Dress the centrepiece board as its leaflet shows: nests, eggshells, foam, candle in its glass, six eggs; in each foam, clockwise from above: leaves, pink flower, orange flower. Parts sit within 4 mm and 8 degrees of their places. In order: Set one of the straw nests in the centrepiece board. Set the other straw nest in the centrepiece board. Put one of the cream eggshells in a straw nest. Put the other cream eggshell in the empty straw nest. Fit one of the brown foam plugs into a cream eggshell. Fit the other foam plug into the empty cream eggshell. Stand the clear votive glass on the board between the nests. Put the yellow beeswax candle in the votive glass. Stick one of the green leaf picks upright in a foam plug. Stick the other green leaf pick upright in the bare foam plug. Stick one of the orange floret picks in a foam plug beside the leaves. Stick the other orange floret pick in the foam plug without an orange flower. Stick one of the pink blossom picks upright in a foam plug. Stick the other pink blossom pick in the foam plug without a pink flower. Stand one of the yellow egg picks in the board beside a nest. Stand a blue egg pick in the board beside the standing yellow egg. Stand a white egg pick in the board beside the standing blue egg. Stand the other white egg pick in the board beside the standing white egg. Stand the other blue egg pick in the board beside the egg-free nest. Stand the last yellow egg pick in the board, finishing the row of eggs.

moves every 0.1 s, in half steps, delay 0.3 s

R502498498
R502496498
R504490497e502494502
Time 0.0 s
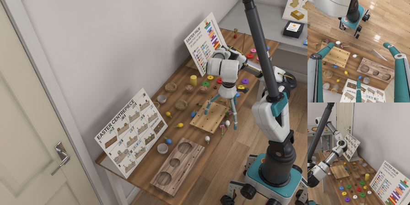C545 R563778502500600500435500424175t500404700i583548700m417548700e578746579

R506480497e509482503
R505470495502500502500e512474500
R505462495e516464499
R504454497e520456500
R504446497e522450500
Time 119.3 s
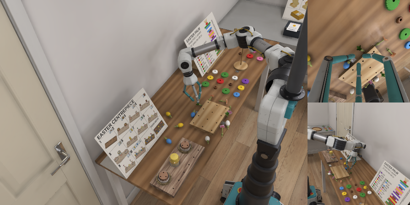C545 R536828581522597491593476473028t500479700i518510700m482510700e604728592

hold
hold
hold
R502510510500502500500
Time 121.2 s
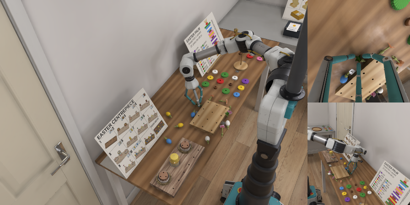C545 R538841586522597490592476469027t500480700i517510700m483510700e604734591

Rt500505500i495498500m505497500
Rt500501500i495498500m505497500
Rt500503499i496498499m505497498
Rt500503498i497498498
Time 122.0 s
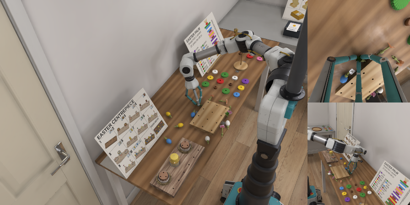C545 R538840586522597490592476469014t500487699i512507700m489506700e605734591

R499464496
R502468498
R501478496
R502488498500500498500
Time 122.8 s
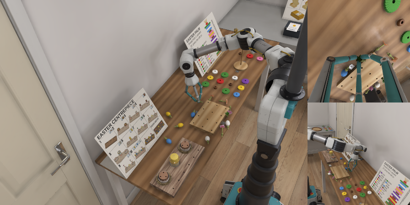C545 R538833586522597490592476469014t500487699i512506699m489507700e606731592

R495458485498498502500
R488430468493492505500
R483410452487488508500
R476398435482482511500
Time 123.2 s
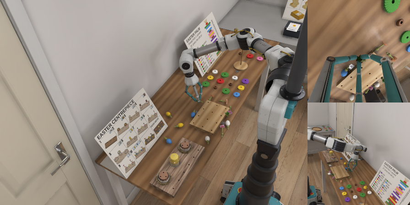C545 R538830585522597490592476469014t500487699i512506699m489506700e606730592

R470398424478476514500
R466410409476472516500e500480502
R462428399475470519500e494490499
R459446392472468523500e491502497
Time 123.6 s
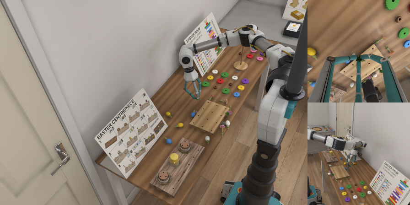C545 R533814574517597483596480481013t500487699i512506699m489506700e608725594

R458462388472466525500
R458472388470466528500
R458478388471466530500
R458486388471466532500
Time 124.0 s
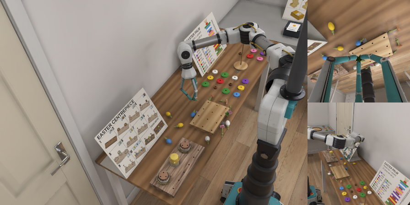C545 R526803555509595470600492503013t500487699i512506699m489506700e606724593

R458490388472466535500
R458494388474466537500
R458496388474466539500
R460500387475468541500
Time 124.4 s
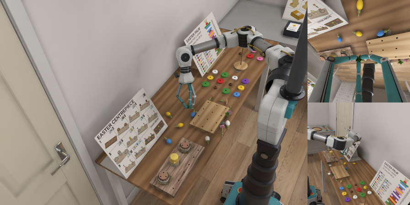C545 R517800534499589454596513524013t500487699i511506699m489506700e603730592

R458502390475468543500e486554480
R458504390477470545500
R458504388479472544500
R457504384479474544500
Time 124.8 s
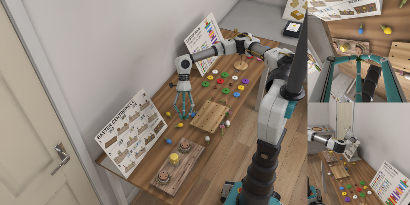C545 R510799516491581442585537538013t500487699i511506699m489506700e600739588

R457506384481476544500
R457508384484478546500
R455510382484480546500
R455514380485482543500
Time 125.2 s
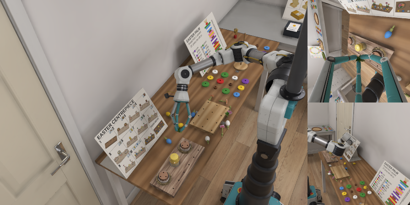C545 R501800495482569430564563545013t500487699i511506699m489506700e595750582

R454518378487484541500
R454530378489486539500
R455542382490488534500
R462560401491492530500
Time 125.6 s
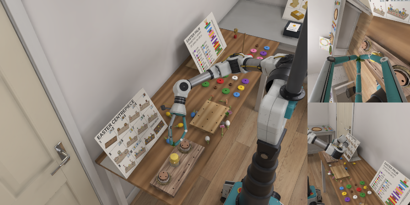C545 R492801471474554420535583544013t500487699i511506699m489506700e589763571

R473570426494494523500
R486570458497498515500
R495556481
R499534494
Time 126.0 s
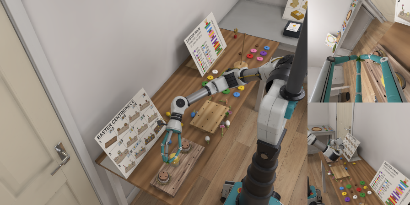C545 R484810453471544415516590541013t500487699i511506699m489506700e584776556

R502516500
hold
hold
hold
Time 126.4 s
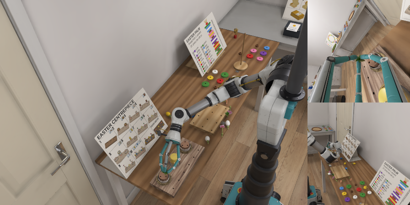C545 R483818451469542415513591540013t500487699i511506699m489506700e585781552

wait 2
R500506500500498502500
R500512500501498504500
R500516500503500504500
R500512500
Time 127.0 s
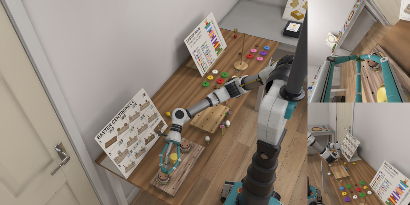C545 R484818451469542415513591540013t500487699i511506699m489506700e586781552

R500510498
R500512498500500500500
R499512496
R502510498
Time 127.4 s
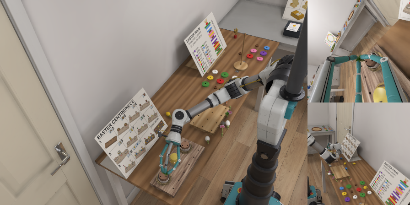C545 R483821451469543415511590541013t500487699i511506699m489506700e586782551

R502508498
hold
hold
hold
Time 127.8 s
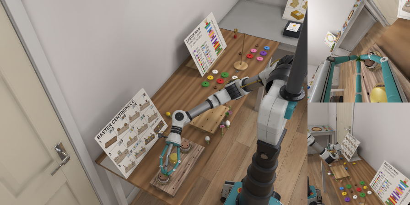C545 R483823451469542415511591541013t500487699i511506699m489506700e587783550

R499492496
R501484496
R502476498
R502476498
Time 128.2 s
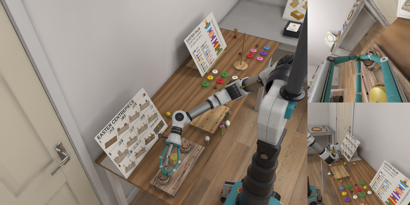C545 R483823451469542415511591541013t500487699i511506699m489506700e587783550

R500478498
R500484498
hold
hold
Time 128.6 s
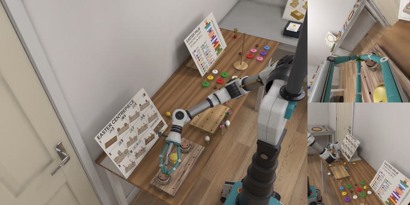C545 R483819451469542415511591541013t500487699i511506699m489506700e586782551

hold
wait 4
R500482498
R500464500502500500500e490476522
R498440513512500498500e475446545
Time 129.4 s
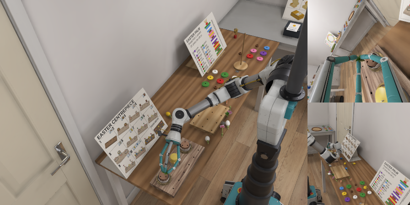C545 R483819451469542415511591541013t500487699i511506699m489506700e586781552

R497428529521498494500
R493430550533498492500
R489446567543498490500
R487462575549496489500
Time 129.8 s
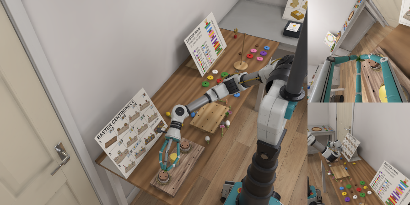C545 R483809455470550419513587548013t500487699i511506699m489506700e582773558

R485476578552496487500
R487486573554496484500
R486492571556496484500
R485504568558494484500
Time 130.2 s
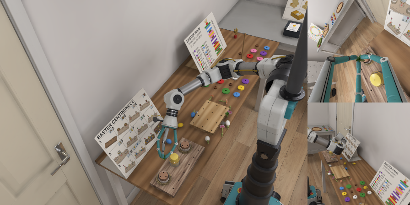C545 R481805468474570433516571568013t500487699i511506699m489506700e573753567

R487516563558494484500
R487532555558494484500
R490546546558496484500
R491562532556496484500
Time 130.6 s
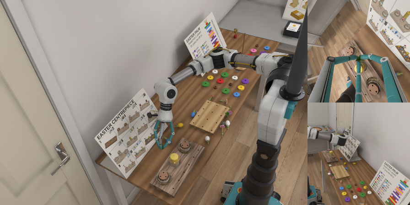C545 R479807484485592465520538591013t500487699i511506699m489506700e561735565

R492574522554494484500
R492584514552494483500
R494586509548494485500
R497586505540496487500
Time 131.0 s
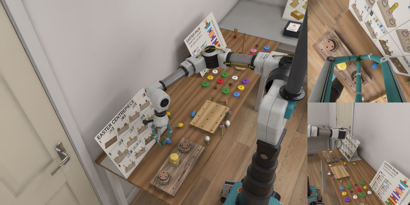C545 R478820493496600497519504598013t500487699i511506699m489506700e550728552

R499578504533498490500
R500566502521498494500
R500548500
R500528500
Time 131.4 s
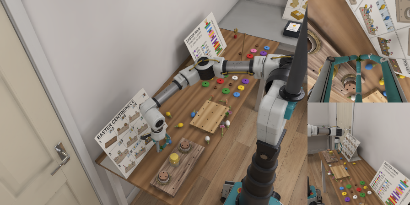C545 R478833496504598519516481597013t500487699i511506699m489506700e541732534

hold
hold
hold
Rt500502500i497497499m504498498
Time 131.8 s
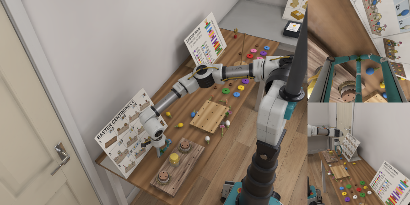C545 R478840496505597524515476596013t500487699i511506699m489506700e541736529

hold
R502498498
hold
hold
Rt500501500i498500500m501499500
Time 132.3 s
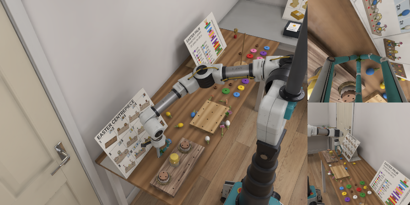C545 R478840496504597523515476596013t500486700i512505699m490506699e541736529

Rt500500499i500501500m500500501
Rt500499500i501500500m499501500
Rt500498500i502500500m499501500
Rt500497500i502501499m498501499
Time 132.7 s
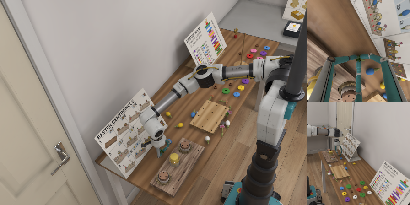C545 R478840496504597523515476596014t500486699i512506700m489506700e541736529

Rt500497500i503502500m497501500
Rt500492500i507505500m492504500
Rm493504500
Ri504504500
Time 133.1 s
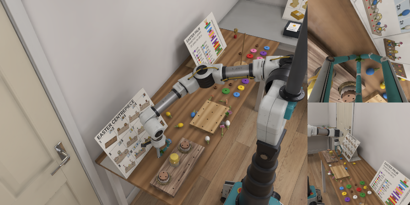C545 R478840496504597523515476596020t500482699i515507699m487507699e541736529

Rt500499500m498502500
R502494498
R502484498
R502472498m499500500
R500462500
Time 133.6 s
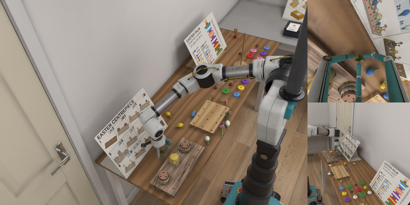C545 R478840496504597523515476596034t500476700i520511699m481511699e541736529

R500460500
R502464498
R502474498
hold
